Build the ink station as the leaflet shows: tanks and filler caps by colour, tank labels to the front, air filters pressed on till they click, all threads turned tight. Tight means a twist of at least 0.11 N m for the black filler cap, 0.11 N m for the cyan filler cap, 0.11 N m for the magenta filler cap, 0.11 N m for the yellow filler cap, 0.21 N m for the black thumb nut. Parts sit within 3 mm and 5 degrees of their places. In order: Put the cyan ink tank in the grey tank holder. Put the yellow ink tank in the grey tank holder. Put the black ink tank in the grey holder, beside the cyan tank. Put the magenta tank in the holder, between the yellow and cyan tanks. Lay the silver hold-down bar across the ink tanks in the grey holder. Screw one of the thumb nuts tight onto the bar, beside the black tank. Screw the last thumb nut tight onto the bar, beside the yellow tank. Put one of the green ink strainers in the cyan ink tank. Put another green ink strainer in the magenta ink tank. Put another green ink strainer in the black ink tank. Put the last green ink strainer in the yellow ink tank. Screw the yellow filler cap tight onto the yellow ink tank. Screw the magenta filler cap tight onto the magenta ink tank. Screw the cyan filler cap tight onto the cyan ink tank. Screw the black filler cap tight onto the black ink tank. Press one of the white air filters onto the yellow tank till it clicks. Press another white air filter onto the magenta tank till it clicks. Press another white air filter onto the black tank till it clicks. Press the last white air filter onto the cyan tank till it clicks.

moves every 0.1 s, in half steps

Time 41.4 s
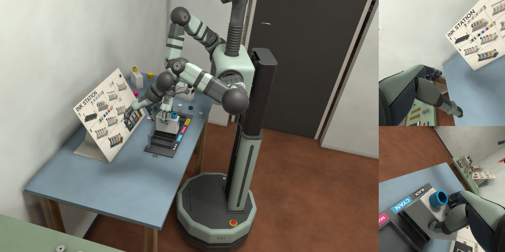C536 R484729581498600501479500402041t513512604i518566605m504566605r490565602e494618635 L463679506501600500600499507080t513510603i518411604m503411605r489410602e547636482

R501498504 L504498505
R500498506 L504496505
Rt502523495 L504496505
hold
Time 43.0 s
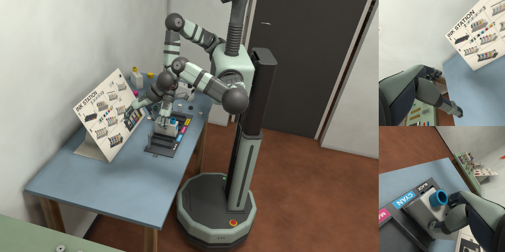C536 R483738582497600502477502403041t513512604i518566605m504566605r490565602e488626636 L463679507501600500600499507080t513510603i518411604m503411605r489410602e547636482

R501504502
hold
hold
hold
Rt500517497i499492499m500494499r500498500
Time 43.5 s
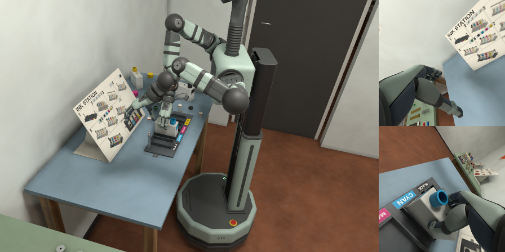C536 R483738582497600502477501403041t513512604i518566605m504565605r490565602e488627635 L463679507501600500600499507080t513510603i518411604m503411605r489410602e547636482

R501498504t500506500i500497500m500498500r500499500
Rt500499500i500501500m500501500r500501500
hold
Ri500501500m500501500r500501500
Rt500500499i500501500m500501500r500502500
Rt500498500i500503500m500503500r500503500
R503500501t500494500i500507500m500507500r500506500
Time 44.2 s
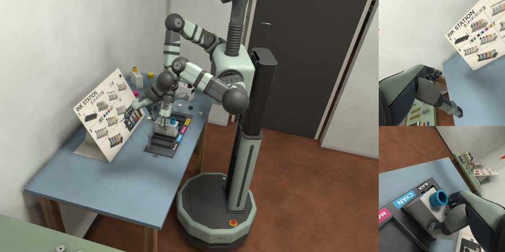C536 R483738582497600502477502403047t513509604i518569605m504569605r490568602e488627636 L463679507501600500600499507080t513510603i518411604m503411605r489410602e547636482

Ri500505500m500505500
R503494501t499497500i500502500r500504500
R503486501t499500500
R500470506t500498500i500502500m500503500r500504500
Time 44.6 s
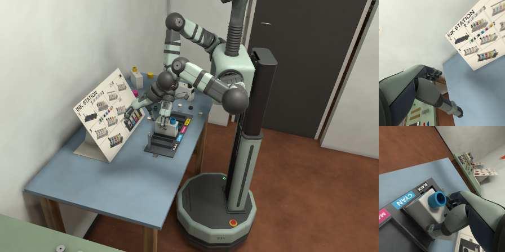C536 R483736582497600502477502403055t513505604i518573605m504573605r490573602e489626636 L463679507501600500600499507080t513510603i518411604m503411605r489410602e547636482

R497450516500502500500t500496500i500505500m500505500r500505500
R490436531500506500500
R481434552500510500500
R471444572497512499500
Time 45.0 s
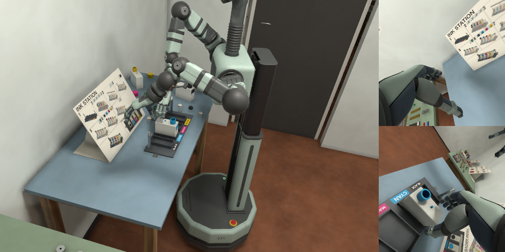C536 R479723590497600502471501404063t513501604i518577605m504577605r490578602e494615645 L463679507501600500600499507080t513510603i518411604m503411605r489410602e547636482

R464462588497514499500
R460478595500516500500
R459490598500518500500
R461498597500518500500
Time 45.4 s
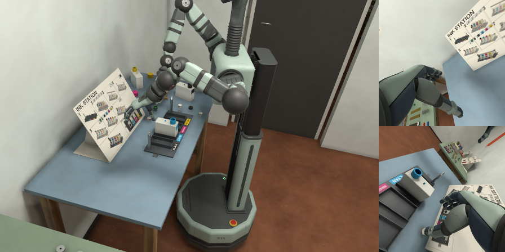C536 R470719611498600501459500409064t513501604i518577605m504577605r490578602e498611664 L463679507501600500600499507080t513510603i518411604m503411605r489410602e547636482

R461500597500516500500
R460498600500518500500
R458498601500518500500
R460500600500518500500
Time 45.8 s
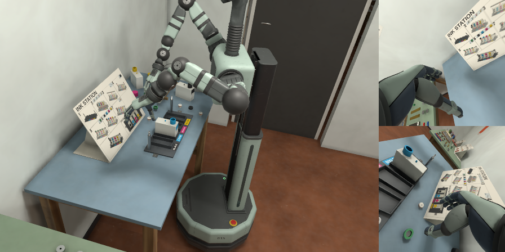C536 R462719630499600501449500414064t513501604i518577605m504577605r490578602e501612680 L463679507501600500600499507080t513510603i518411604m503411605r489410602e547636482

R459498598500518500500
R459498598500516500500
R459498598500516500500
R459500598500518500500
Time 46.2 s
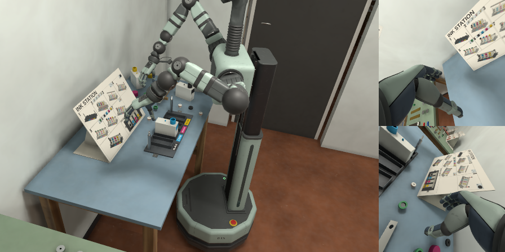C536 R452719655499600501437500423064t513501604i518577605m504577605r490578602e506615692 L463679507501600500600499507080t513510603i518411604m503411605r489410602e547636482

R460500600500518500500
R459498598500518500500
R459498598501518502500
R461498597501518502500
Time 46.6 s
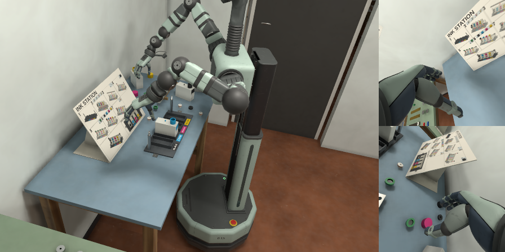C536 R443719677499600501427500432064t513501604i518577605m504577605r490578602e508619700 L463679507501600500600499507080t513510603i518411604m503411605r489410602e547636482

R459498598500518500500
R459500598500518500500
R459500598500518500500
R461502593500516500500
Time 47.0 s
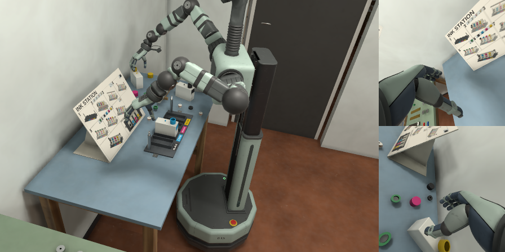C536 R434719699500600500418500443064t513501604i518577605m504577605r490578602e508626705 L463679507501600500600499507080t513510603i518411604m503411605r489410602e547636482

R467510580501514502500
R475518565501512502500
R483520542500508500500
R491514522500504500500
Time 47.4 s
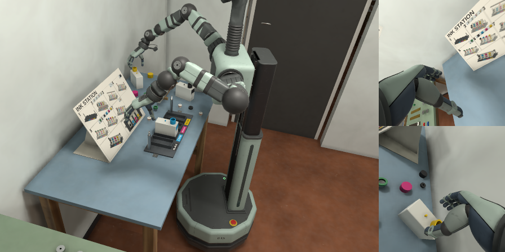C536 R428723712500600500414500449064t513501604i518577605m504577605r490578602e505634708 L463679507501600500600499507080t513510603i518411604m503411605r489410602e547636482

R498506507501502502500
hold
hold
hold
hold
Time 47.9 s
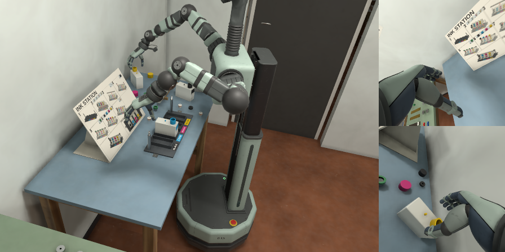C536 R428724712499600501414499449064t513501604i518577605m504577605r490578602e505635709 L463679507501600500600499507080t513510603i518411604m503411605r489410602e547636482

hold
R503498497
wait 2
R502498499
hold
R502500499
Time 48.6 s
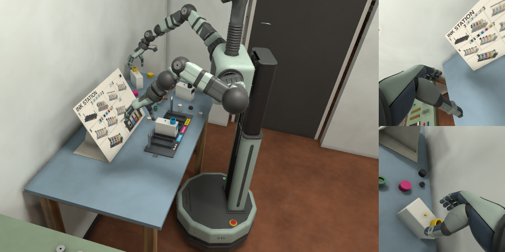C536 R428723712499600501414499449064t513501604i518577605m504577605r490578602e505635709 L463679507501600500600499507080t513510603i518411604m503411605r489410602e547636482

R502510499
R502522499
R502542499
R502558499500502500500t500502500i500498500m500499500r500498500
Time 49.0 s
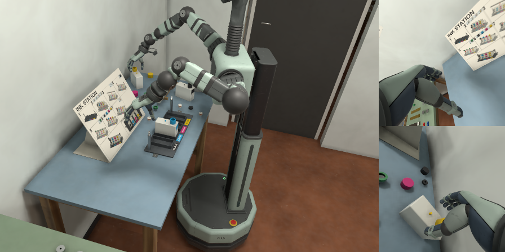C536 R428731711499600501414500449064t513501604i518577605m504577605r490578602e503639709 L463679507501600500600499507080t513510603i518411604m503411605r489410602e547636482

R503556501t500505500i500495500m500495500r500495500e485542505
R502544499500500500500t500508500i500491500m500492500r500492500e489536504
R502530499t500511500i500489500m500489500r500490500e489526500
R502516499t500502500i500499500m500496500r500494500e494516500
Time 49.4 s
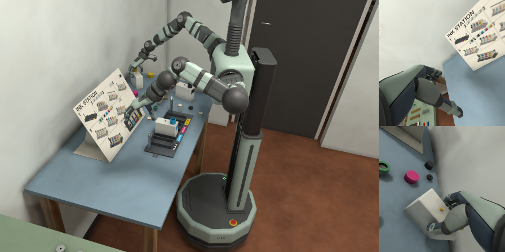C536 R428740712500600501414500450046t513510605i518568605m504568605r490569602e500646710 L463679507501600500600499507080t513510603i518411604m503411605r489410602e547636482

Rt500509500i499495500m500498500r500494500
Rt501521497i499489499m500495499r500496500
Rt503533491i499480497m500491498r500496500 L502500499
Rt503534489i500480496m500490498r500494499
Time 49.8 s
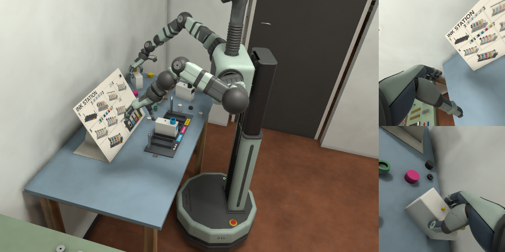C536 R428740712499600501414500450040t513514605i517567605m504567605r489566602e500647710 L463679507501600500600499507080t513510603i518411604m503411605r489410602e547636482

Rt503535488i500477494m500489497
Rt502532489i500478495
Rt501529491i500480496m500490498
Rt500525493i500484497m500492498r501496499
Rt500520495i500486498m500494499
Rt499517496i500488498m500495499r500497500
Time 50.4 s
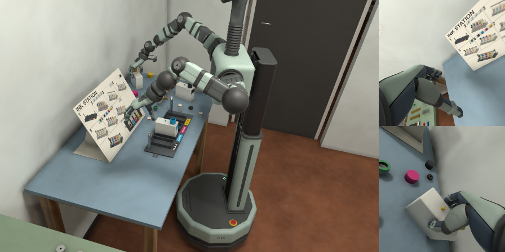C536 R428740712499600501414500450041t514513604i518566605m503566605r490565602e500647710 L463679507501600500600499507080t513510603i518411604m503411605r489410602e547636482

Rt499514498i500490499m500496500r500498500
R502490499
R504478499t499517497i500489498r500497500
R507456491500506500500t500520496m500495499
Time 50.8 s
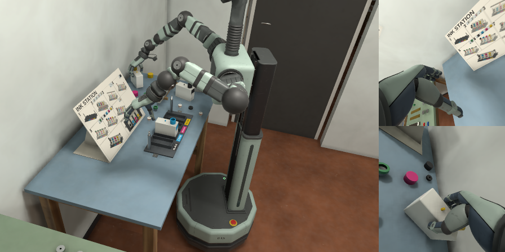C536 R428737711499600501413500450041t512512605i518566605m503566605r489566602e501645710 L463679507501600500600499507080t513510603i518411604m503411605r489410602e547636482

R510434481500514500500t501521496i499488498
R518416462500528500500t501523495m500494498r500496499
R528408443500544500500t502524495i499487498
R535404428500556500500i500486498
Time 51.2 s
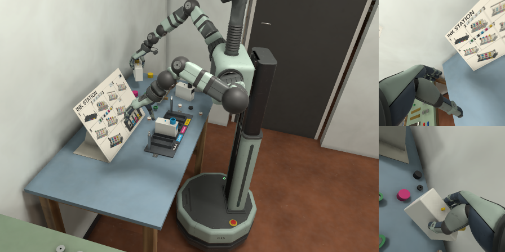C536 R432719702499600500403499475041t513512605i517566605m503566605r489565602e509628707 L463679507501600500600499507080t513510603i518411604m503411605r489410602e547636482

R539406420499562498500t502525494
R542408417501566497500t501525494
R542414417501566497500
R542428417500566500500
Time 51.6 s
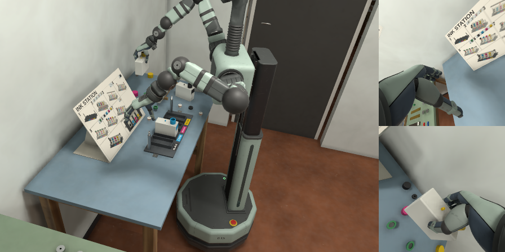C536 R441699683499600500403499524041t513513604i517566605m503566605r489565602e517607690 L463679507501600500600499507080t513510603i518411604m503411605r489410602e547636482

R542448417500568500500t500523495
R540470417499568498500
R539488415499568498500
R540498417499568498500t500521495i500487498m500495499
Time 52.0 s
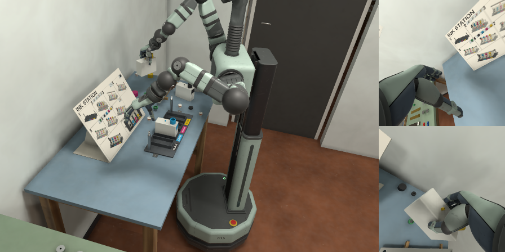C536 R449693664499600500428499569041t513513605i517566605m503566605r489565602e517598663 L463679507501600500600499507080t513510603i518411604m503411605r489410602e547636482

R540500417498568501500t500521496i500488498r501497500
R541500419498568501500
R543500418497568499500
R542500417497568499500t500520496e474528439
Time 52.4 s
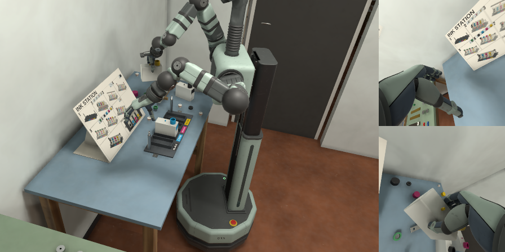C536 R458693646499600500472500596041t512512605i518566605m503566605r490565602e515600642 L463679507501600500600499507080t513510603i518411604m503411605r489410602e547636482

R540502417499566498500e464534454
R535510426497560499500t501522495e465538455
R530520436497554499500e469536460
R524522455497540499500
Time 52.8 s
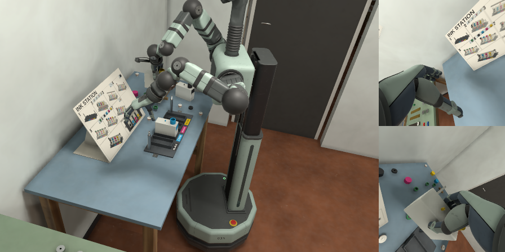C536 R465696631499600499511501599041t512513604i518566605m503566605r490566602e508607632 L463679507501600500600499507080t513510603i518411604m503411605r489410602e547636483

R516520475498522501500t501523495i500487498m501494499
R509512490500510500500
R504504499
hold
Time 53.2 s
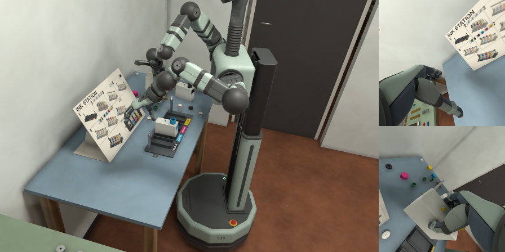C536 R467699627499600500522501598041t512513605i518566605m504566605r490566602e506610630 L463679507501600500600499507080t513510603i518411604m503411605r489410602e547636482

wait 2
Rt501522496r500496499
hold
R502498506
hold
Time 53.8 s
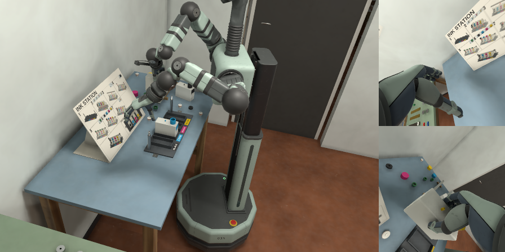C536 R466699627499600499522501598041t512512605i518566605m504566605r490565602e506610630 L463679507501600500600499507080t513510603i518411604m503411605r489410602e547636482

Rt501521495i499488498m500495499r500497500
R503500503
hold
Rt502523495i500487498
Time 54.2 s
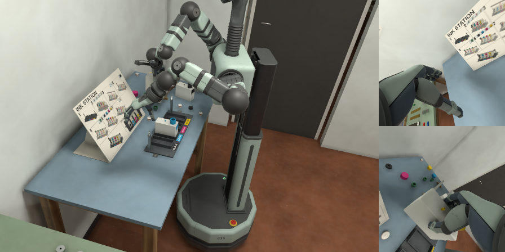C536 R466699628499600499522501598041t512513604i517566605m504566605r490566602e506610630 L463679507501600500600499507080t513510603i518411604m503411605r489410602e547636482

R503498501m500494499r500496499e484510510
Re473514518
Re475514518
Rt501522495m500495499
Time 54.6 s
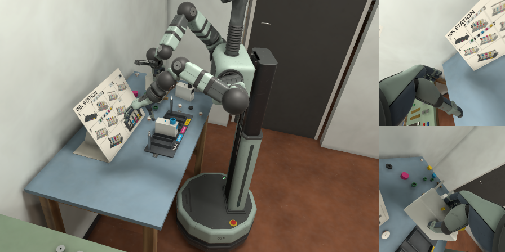C536 R466699628499600499522501598041t513512604i518566605m504566605r489565602e501612633 L463679507501600500600499507080t513510603i518411604m503411605r489410602e547636483

hold
hold
hold
B494502501
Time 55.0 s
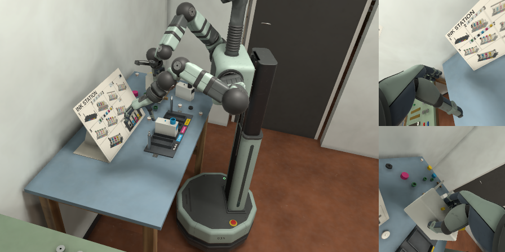C536 R467699628499600499522501598041t513513604i518566605m504566605r489565602e501612634 L463679507501600500600499507080t513510603i518411604m503411605r489410602e547636482

B481506502
Rt500521496i500488498r500497500 B467511504
B457515506
B454516506
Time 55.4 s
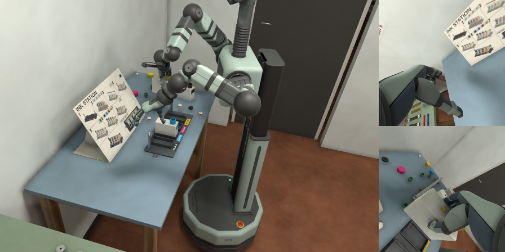C536 R476699625499600499521501598041t513512604i518566605m504566605r489565602e514612630 L473679504501600500600499508080t513510603i518411604m503411605r489410602e562637479

Rt500520496 B458515505
B469511504
B484505502
hold
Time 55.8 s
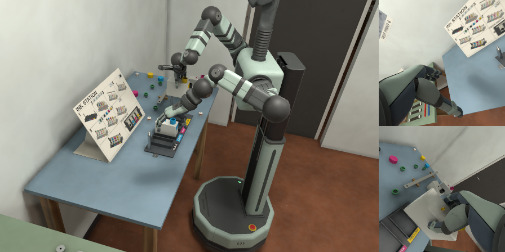C536 R495698618498600500519501598041t513512604i518566605m504566605r489565602e528612625 L495679497500600500600500510080t513510603i518411604m503411605r489410602e577635475

hold
hold
hold
hold
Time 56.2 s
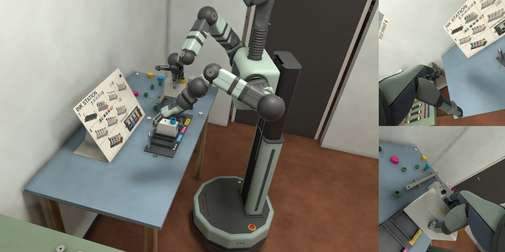C536 R492699619499600499520501598041t513512604i518566605m504566605r489565602e527612625 L491679498501600500600499510080t513510603i518411604m503411605r489410602e577636475

hold
hold
hold
hold
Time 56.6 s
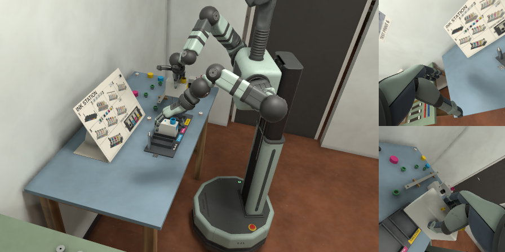C536 R493699618499600499519501598041t513512604i518566605m504566605r489565602e527612625 L493679497501600500600499510080t513510603i518411604m503411605r489410602e577636475

R503508501
R504520501e495508493
R503540503e488516491
R501558504e474528493
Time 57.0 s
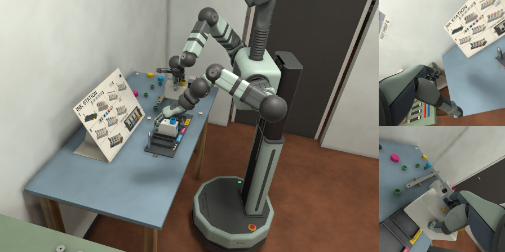C536 R493704618499600499519501598041t513512604i518566605m504566605r489565602e526614624 L493679497501600500600499510080t513510603i518411604m503411605r489410602e577636475

R501576504e464542494
R501584504e457552494
R503578501498500501500e458556496
R503564501
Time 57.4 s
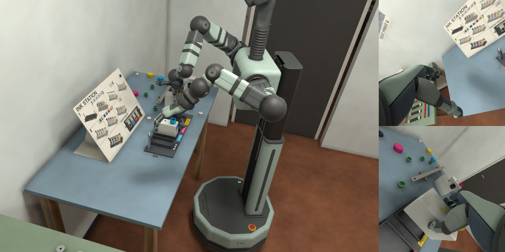C536 R493719619499600500519501598041t513512604i518566605m504566605r489565602e517625623 L492679497501600500600499510080t513510603i518411604m503411605r489410602e577636475

R503546503
R503526503
R503512501
hold
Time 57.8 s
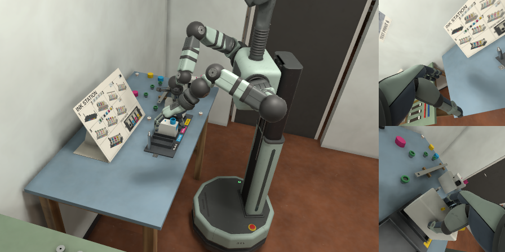C536 R493729619499600499520501598041t513512604i518566605m504566605r489565602e514630623 L493679497501600500600499510080t513510603i518411604m503411605r489410602e577636475

hold
hold
R503498503500502500500
hold
R503502503499502498500
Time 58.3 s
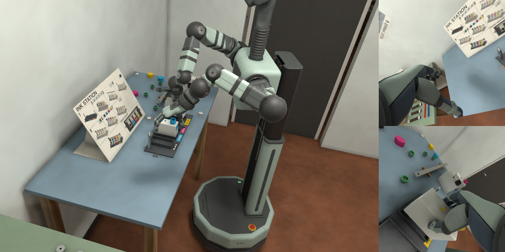C536 R493729619499600499520501598041t513512604i518566605m504566605r489565602e514630623 L493679497501600500600499510080t513510603i518411604m503411605r489410602e577636475

R503508503499502498500
R501518502500502500500
R501526502
R503526503
